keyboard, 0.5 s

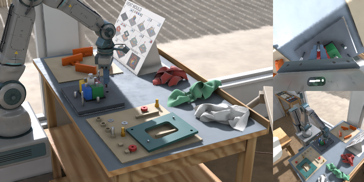R -129 749 1690, 0 100 0, -9 0 -100, 11. Base. Camera 1674, 0 43 90, 100 0 0

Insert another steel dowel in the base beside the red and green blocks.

> f16 w1 x11
